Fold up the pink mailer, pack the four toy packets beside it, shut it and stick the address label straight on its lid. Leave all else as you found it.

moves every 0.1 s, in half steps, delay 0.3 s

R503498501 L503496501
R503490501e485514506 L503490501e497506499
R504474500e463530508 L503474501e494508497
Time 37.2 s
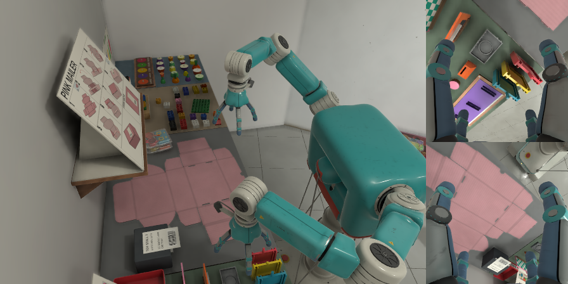C540 R518662469501600500512500401126t500427623i572500623m500572623r428500623e558621528 L519694365500600500487500599126t500573623i573500623m500427623r427500623e579651325

R503458501e455530505 L503460501e493502499
R503450501499500503500e460520496 L502448499e492492502
R503446501e468512490 L502446499e491490505
R500450500500500500500e476504483 L502452499e491490505
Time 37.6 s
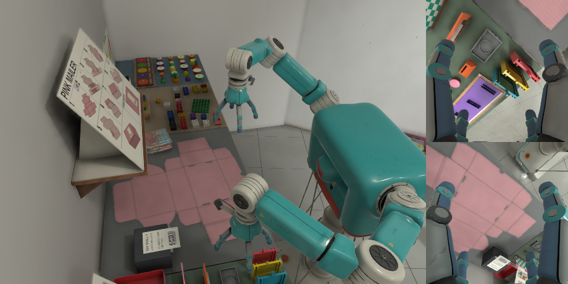C540 R518658469501600500512500401126t500427623i572500623m500572623r428500623e554625529 L519690365500600500487500599126t500573623i573500623m500427623r427500623e579652325

R498462501e487490489 L500462500e492492506
R500478500e495482498 L500478500e491500505
Le491510505
R502498499500500500500
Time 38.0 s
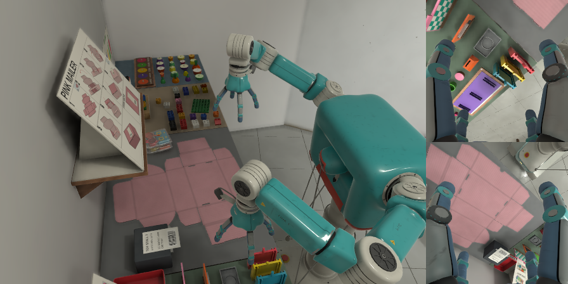C540 R518647469500600500512500401126t500427623i572500623m500572623r428500623e547627527 L519680365500600500487500599126t500573623i573500623m500427623r427500623e577650326

hold
hold
hold
B500500499
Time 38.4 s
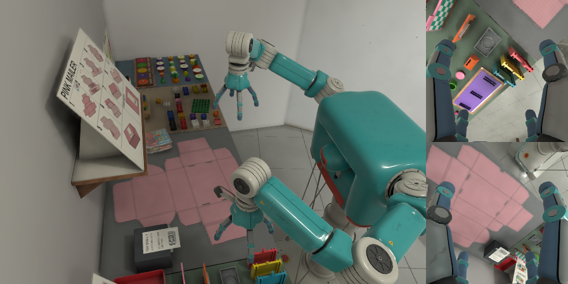C540 R518646469500600500512500401126t500427623i572500623m500572623r428500623e546626527 L519679365501600500487500599126t500573623i573500623m500427623r427500623e575651327

B500500494
B500500486
B500500476
L502496504 B500499469
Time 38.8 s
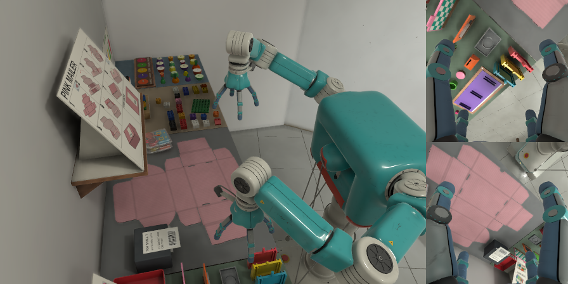C540 R518646469500600500512500401126t500427623i572500623m500572623r428500623e546625527 L519678365500600500488500599126t500573623i573500623m500427623r427500623e575650327

R504496503 B500498463
B500496456
B500495450
L501498502 B500493445
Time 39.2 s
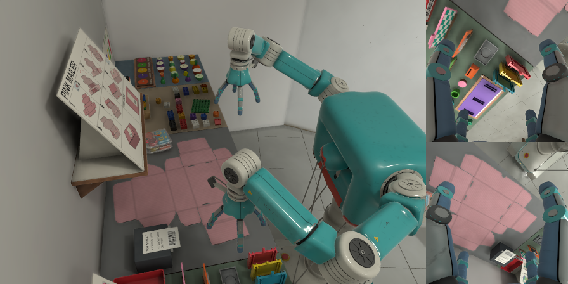C540 R520646477500600500505500400126t500427623i572500623m500572623r428500623e552625531 L513678373500600500495500600126t500573623i573500623m500427623r427500623e568650330

B500491440
B500489435
R501498502 B501486432
L501498502 B501484428
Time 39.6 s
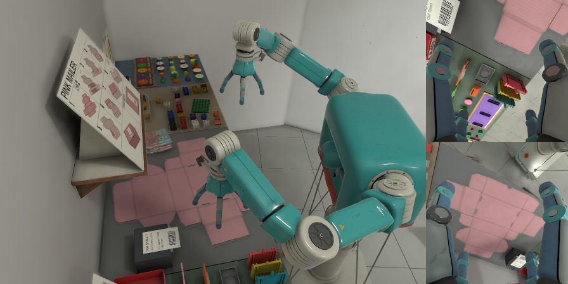C540 R526646494500600500489500401126t500427623i572500623m500572623r428500623e565625542 L503678392500600500511500599126t500573623i573500623m500427623r427500623e551650340

L499498503 B502481425
B503479421
B504476424
B504473430
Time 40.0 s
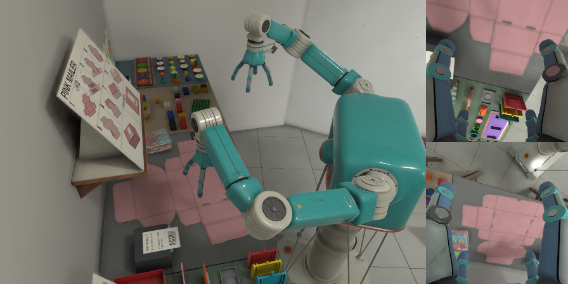C540 R538646514500600500468500405126t500427623i572500623m500572623r428500623e585625552 L494678420501600500532500595126t500573623i573500623m500427623r427500623e530651358

B504470432
R501498502 B503467435
B503464437
B503461439
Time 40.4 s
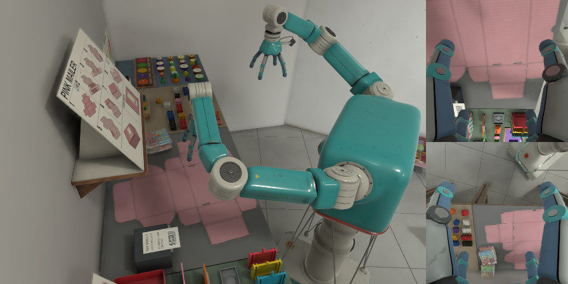C540 R557646535500600500444500417126t500427623i572500623m500572623r428500623e613625560 L489678456501600500556500583126t500573623i573500623m500427623r427500623e508650387

L501498502 B503458446
B502455452
B501452458
B501450464
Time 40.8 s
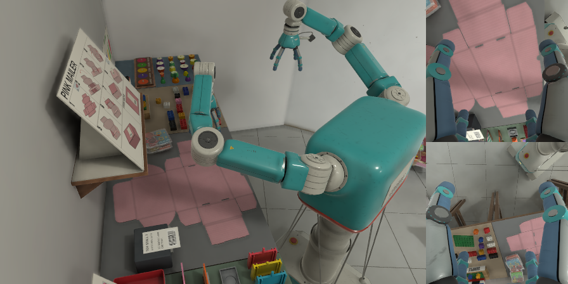C540 R579646551500600500425500434126t500427623i572500623m500572623r428500623e639625561 L493678491501600500575500567126t500573623i573500623m500427623r427500623e494650420

B501447470
L499498498 B500445475
B499443481
B498441487
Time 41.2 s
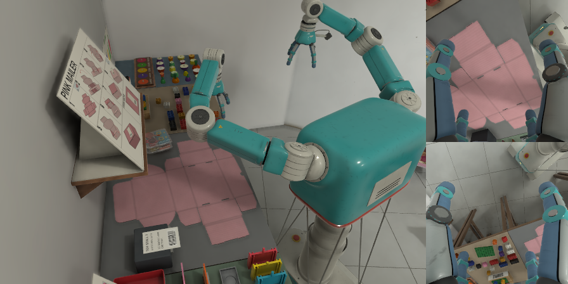C540 R597646560500600500414500449126t500427623i572500623m500572623r428500623e659625558 L501678517500600500586500551126t500573623i573500623m500427623r427500623e489650448

R500496496 B498440491
B497439492
R502496499 B497438499
B499437504
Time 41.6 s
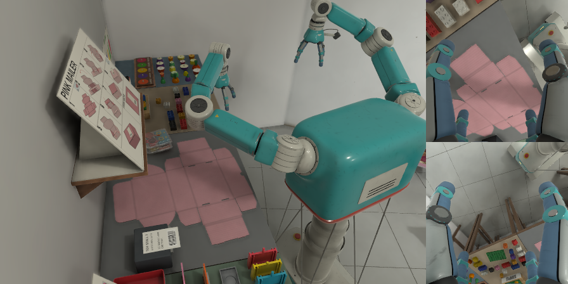C540 R605646563500600500410500457126t500427623i572500623m500572623r428500623e669625555 L506678529500600500590500543126t500573623i573500623m500427623r427500623e488650463

L500496496 B507437504
L503498501 B521437515
B533438520
B543439521
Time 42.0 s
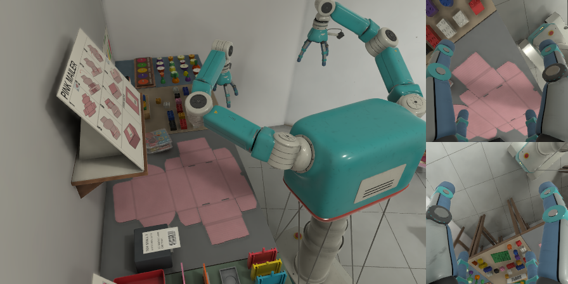C540 R609646565500600500408500461126t500427623i572500623m500572623r428500623e672625553 L510678535500600500592500539126t500573623i573500623m500427623r427500623e488650470

B550440522
B552441522
B550441522
B542442523
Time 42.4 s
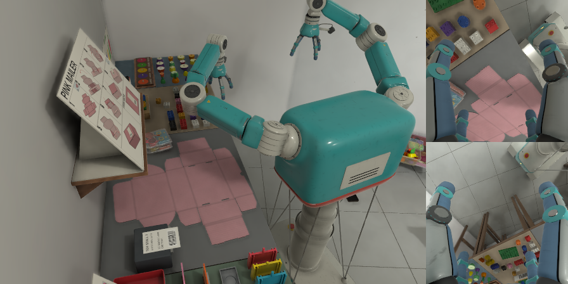C540 R603646582500600500408500462126t500427623i572500623m500572623r428500623e667625567 L503678553500600500592500538126t500573623i573500623m500427623r427500623e482651486

B531442523
R503494492 B517443524
B504443525
B498443530
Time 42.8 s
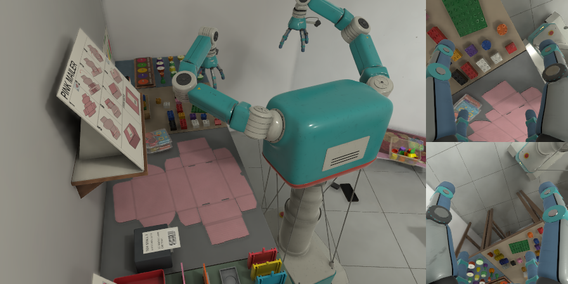C540 R595646603500600499407500462126t500427623i572500623m500572623r428500623e659625588 L495679574501600499592500538126t500573623i573500623m500427623r427500623e473650508

L495496491 B495445521
B494447507
L506496503 B495448517
B495448532
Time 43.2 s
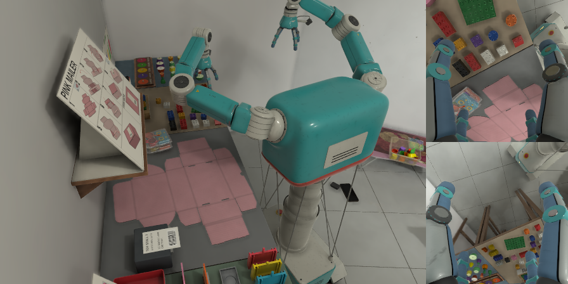C540 R585646603500600500411500455126t500427623i572500623m500572623r428500623e650625596 L488678567501600500589499545126t500573623i573500623m500427623r427500623e471650502

B495449542
L498498496 B494452536
R503498505 B494454540
R499498498 L499498498 B494456549
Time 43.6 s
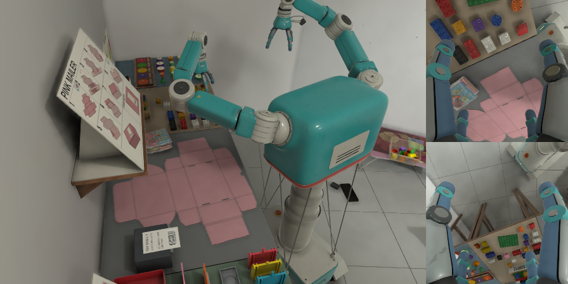C540 R576646600500600500416500446126t500427623i572500623m500572623r428500623e643625599 L482678555500600500584500554126t500573623i573500623m500427623r427500623e471650492

B494459548
L500498500 B495462549
B496464557
B496466567
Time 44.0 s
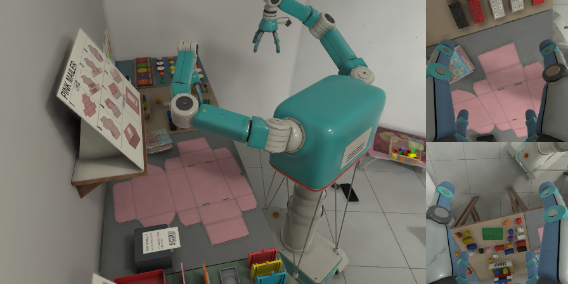C540 R559646592500600500426500433126t500427623i572500623m500572623r428500623e625625602 L475678531501600500574500567126t500573623i573500623m500427623r427500623e475650467

R497498495 B496469571
L501496497 B497473568
B498476570
B498478579
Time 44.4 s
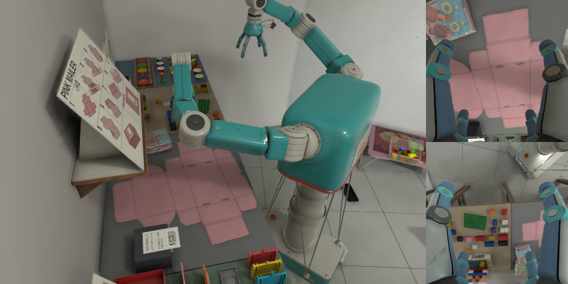C540 R541646580500600500442500419126t500427623i572500623m500572623r428500623e604625603 L471678502501600500558500581126t500573623i573500623m500427623r427500623e484651440

B498481581
R501496497 B499485574
B501488574
B501490578
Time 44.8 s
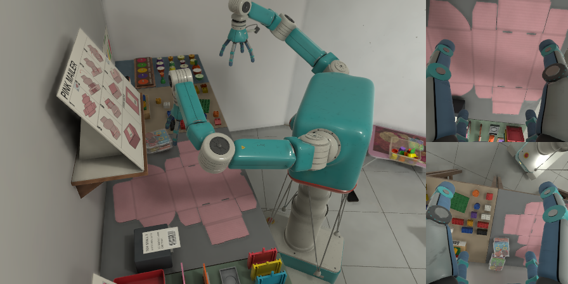C540 R523646561500600500462500407126t500427623i572500623m500572623r428500623e579625599 L474678469501600500537500593126t500573623i573500623m500427623r427500623e501650412

B502493579
L503498496 B502496570
L499498503 B503499566
B503501562
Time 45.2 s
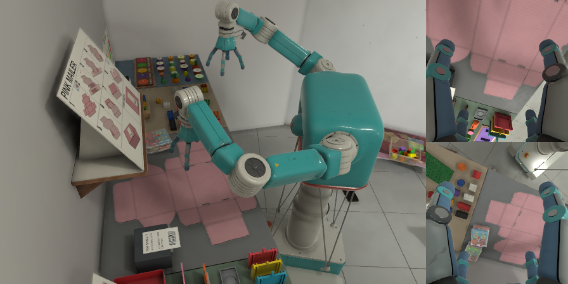C540 R510646540500600500484500401126t500427623i572500623m500572623r428500623e557625589 L483678440501600500516500599126t500573623i573500623m500427623r427500623e523650390

B503503558
B502505551
B502507543
B502509536
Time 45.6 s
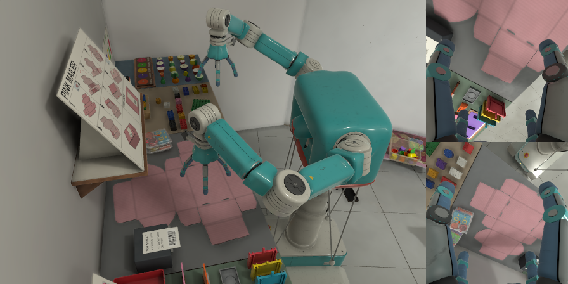C540 R503646521500600500503500400126t500427623i572500623m500572623r428500623e538625577 L495678417500600500497500600126t500573623i573500623m500427623r427500623e544651375

B501511528
L501498502 B500512520
B500513515
R506496503 L502496504 B500514509
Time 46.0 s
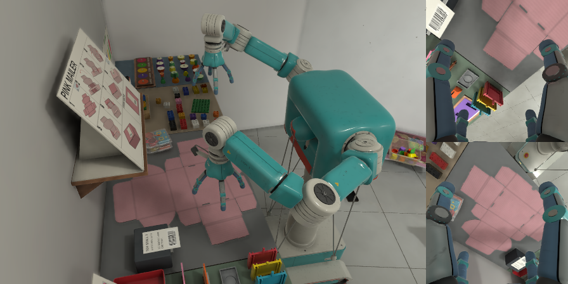C540 R498646507500600500516500401126t500427623i572500623m500572623r428500623e526625566 L504678403500600500484500599126t500573623i573500623m500427623r427500623e560651367

hold
L501496502
hold
hold
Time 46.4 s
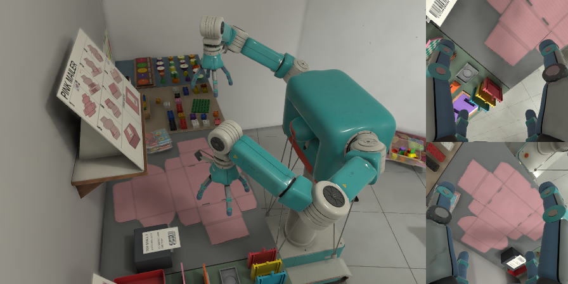C540 R498646503500600500519500402126t500427623i572500623m500572623r428500623e522625563 L506678400500600501480500598126t500573623i573500623m500427623r427500623e565651366

hold
hold
R492514497497490504500t500505500i495500500m500495500r505500500e499502507 L503496501500546500500t500495500i495500500m500505500r505500500e510474497 B500500500
R481532494497482506500t500512500i488500500m500488500r512500500e500504513 L503498501500592500500t500488500i488500500m500512500r512500500e516454496
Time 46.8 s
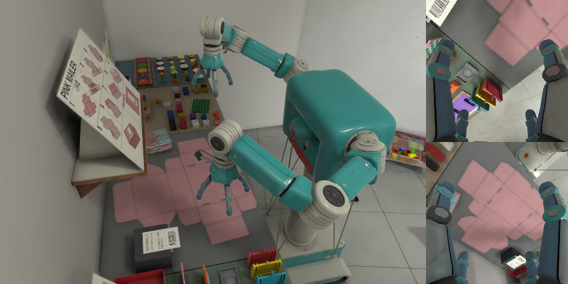C540 R498646504500600500519500402126t500427623i572500623m500572623r428500623e522625563 L506678400500600500480500598126t500573623i573500623m500427623r427500623e565650366

R477540494497480508500t500511500i489500500m500489500r511500500e499504516 L502496499500606500500t500488500i488500500m500512500r512500500e513464500
R477538494496478509500t500509499i490500499m500490499r510500499e499504516 L502496499500608500500t500490500i490500500m500510500r510500500e507478501
R477538494496478509500t500501501i497500501m500497501r503500501e496512513 L503496501501610502500i496500500m500504500r504500500
R477538494496478509500t500510502i481500501m500481501r519500501 L501498502501610502500t500500501i497500500m500503500r503500500
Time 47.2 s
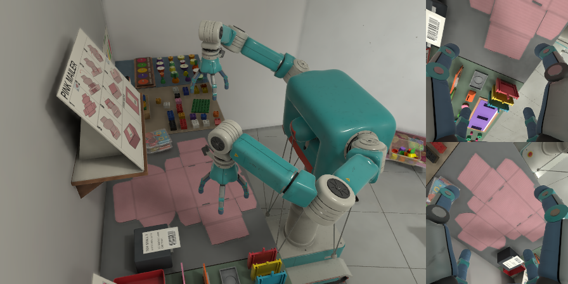C540 R495651503497600498528499404115t500436624i564500624m500564624r436500624e522626564 L507678400501600500524500597115t500564624i564500624m500436624r436500624e567645365

R476538492496478509500t500499500i498500500m500498500r502500500 L500498500500610500500t500493501i481500500m500519500r519500500
R476538492495480507500t500500499 L502498499499608498500t500500499i499500500m500501500r501500500e496504502
R477538494496480509500t500499499i501500499m500501499r499500499 L503496501500608500500t500499499i497500500m500503500r503500500e503490501
R478538496496478509500t500501499i504500499m500504499r496500499 L503496501500610500500t500502499i508500499m500492499r492500499e504488500
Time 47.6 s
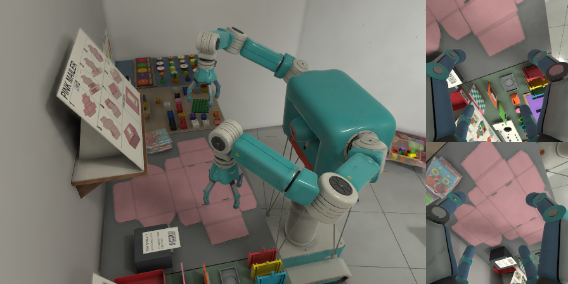C540 R489660501491599494544499410094t500444625i551500625m500551625r449500625e521628567 L507678400500600500588500548102t500558624i557500624m500443624r443500624e568643365

R477538494496478509500 L503496501500610500500
R476538492496478509500 L501498502500608500500
R476540492497480508500 L500498500500608500500
R477538494496480509500 L502496499500610500500e500502500
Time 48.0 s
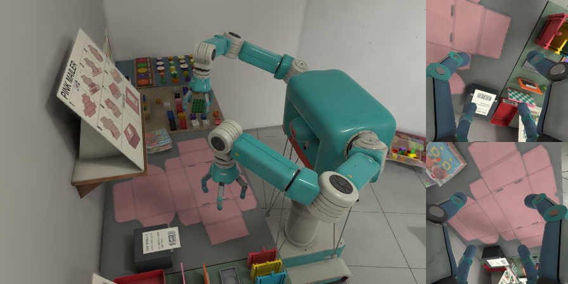C540 R483669500487598489558499419098t500443623i554500623m500554623r446500623e519634569 L507678400500600500595500468097t500556623i554500624m500446624r446500624e568643365

R477538494495478507500 L503498501500610500500e504490500
R477538494495478507500 L500500504501604502500
R477538494496480509500 L487514514500576509500e496502502
R477538494496480509500 L475534522498548514500
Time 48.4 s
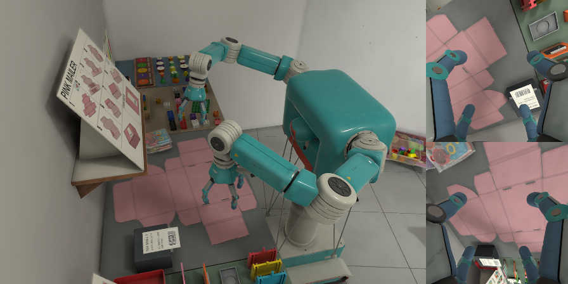C540 R477679498482597484570501429100t500443623i556500623m500556623r444500623e517640571 L507678400501600500541500409100t500556623i557500623m500443623r443500623e568644365

R477538494496478509500 L468538526498534519500
R477538494496478509500 L467540528500532518500
R476538492496478509500 L467540528501530520500
R476538492496478509500 L467540528501530520500
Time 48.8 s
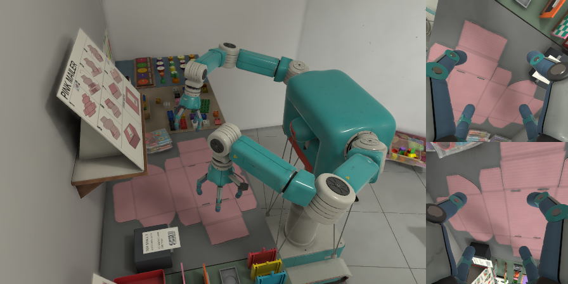C540 R472688497480595477581503441100t500443623i557500623m500557623r443500623e516647572 L502684403493600501490500401100t500556623i557500623m500443623r443500623e567644366

R477538494496480509500 L467540528500532518500e488540502
R477538494496480509500 L467542528500532518500
R477538494497478508500 L466542526501530520500
R477538494497478508500 L468540526501530520500
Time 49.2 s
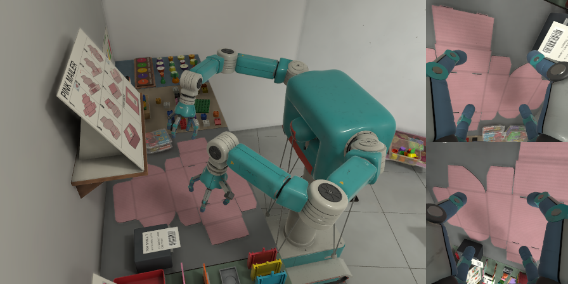C540 R466697495478593471589507456100t500443623i557500623m500557623r443500623e515654572 L494693409480598505467498406100t500556623i557500623m500443623r443500623e565650366

R479538495495480507500 L468540526500530518500
R482536496495480507500 L468540526500530518500
R485544497497486506500 L474542523500530518500
R488552495497492504500 L478548518502526517500
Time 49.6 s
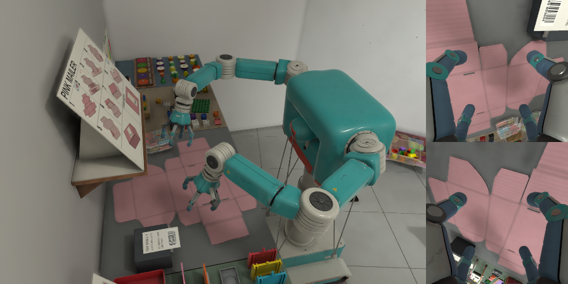C540 R461706493478591465595512471100t500443623i557500623m500557623r443500623e514660571 L487703416468594512446492416100t500556623i557500623m500443623r443500623e563659367

R494560497 L484568513501516511500
R498558501 L491582509e496540509
R501536502 L497556504
hold
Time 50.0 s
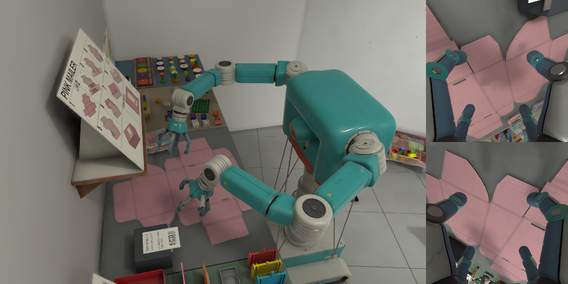C540 R457717492478589461597515480100t500443623i557500623m500557623r443500623e514668570 L480714420460589520431485429100t500556623i557500623m500443623r443500623e562667368

L503498501
hold
hold
hold
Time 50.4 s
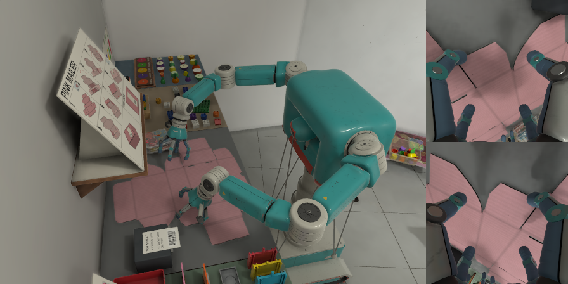C540 R457724493478589461597515480100t500443623i557500623m500557623r443500623e514672569 L479724421460589521431485430100t500556623i557500623m500443623r443500623e561672369

R503494501 L502494499
R503494501 L503492501
R503494501
hold
L502496499
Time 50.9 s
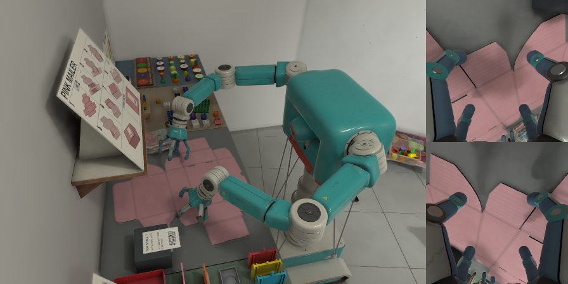C540 R457724493478589461597515479100t500443623i557500623m500557623r443500623e514672570 L479724421460589520431485430100t500556623i557500623m500443623r443500623e561672369

hold
R502506499 L500506500
R500524500501500502500 L497522499
R500538500 L497534499
R500536500 L498536501
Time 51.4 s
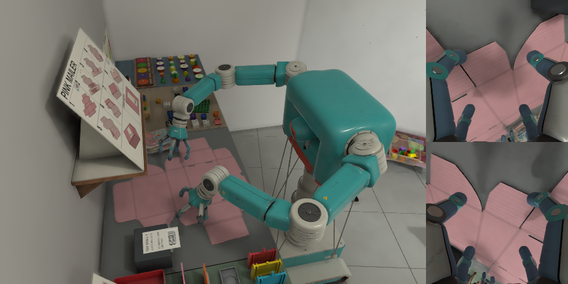C540 R457724493478589461597515479100t500443623i557500623m500557623r443500623e514672570 L480723421460589520431485429100t500556623i557500623m500443623r443500623e561672369

R502526499 L501524502
L501520502
Ri503500501 L499520503i502500501
Li503500502
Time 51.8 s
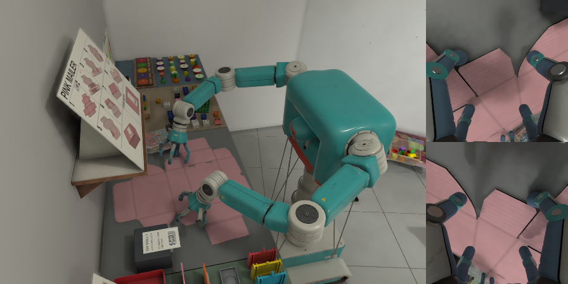C540 R457729493477589461597516479100t500443623i556500623m500557623r443500623e515675569 L479729421459589520431485429100t500556623i556500622m500443623r443500623e561675370

Ri505500502 Li504500502
R506514499 L500514509
R518506504496504497500i506500502 L505506518503506501500i505500502
R534502514496508497500i507500501 L516504530504510500500i505500502
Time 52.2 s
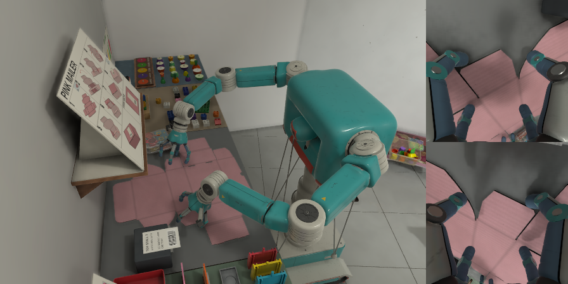C540 R457730493477590463597517480100t500443623i554500622m500557623r443500623e515675568 L479729421460590519431484430099t500556623i554500622m500443623r443500623e560675371

R549502524495512498500i509500500e508490554 L529504539505512502500i505500501
R556502530496514500500i510500499e513492559 L543506536505510502500
R563504526i511500498e514498553 L554506526
R569504520499504498500i511500498 L559506519
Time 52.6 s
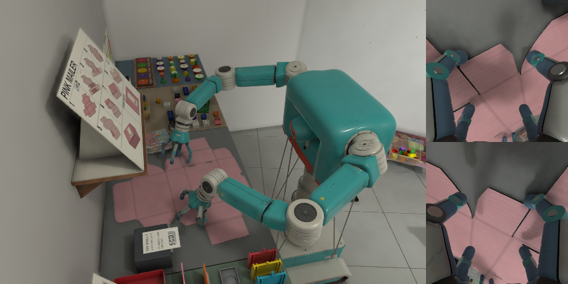C540 R460729494476590463596516478100t500443623i552500624m500557623r443500623e515674572 L480729424461590520428484433100t500556623i556500624m500443623r443500623e560675371

R573506519i511500498 L564508514i506500499
R572506517 L564508514502500499500i507500499
R572506517i510500498 L564506514i509500498
R574506516 L564506514i510500498
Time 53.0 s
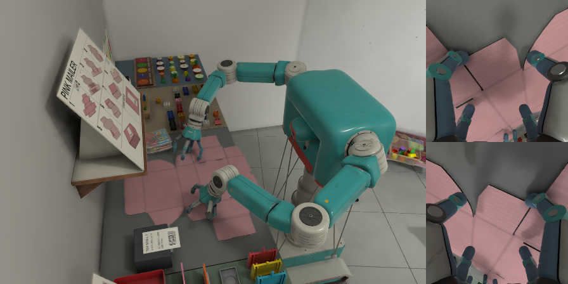C540 R473729499473589464594517471100t500443623i555500624m500557623r443500623e518672583 L490728429462590523425484436100t500556623i554500624m500443623r443500623e563675367

R575506518 L564506514i511500498
R557492513 L553488511
R522462504 L533452503i511500498
R492446488502506495500i503500499 L527432509496494497500i503500499
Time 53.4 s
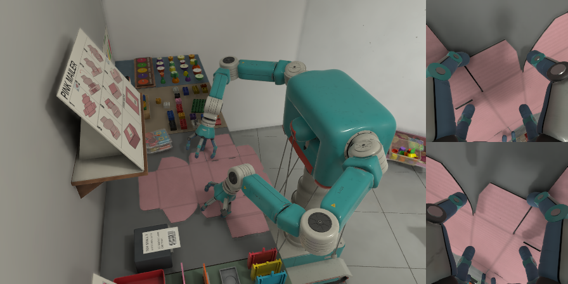C540 R487729502473589464594517471100t500443623i557500623m500557623r443500623e521672590 L503729432462590523424484437100t500556623i553500624m500443623r443500623e568675363

R478464471511512490500i495500501 L552454522486486491500i496500500e478464514
R474490459515514485500i493500501 L575482536480480488500i494500501e463474528
R472504451516516483500i494500501 L583494538479478486500
R470506450518516482500 L586498543478480484500
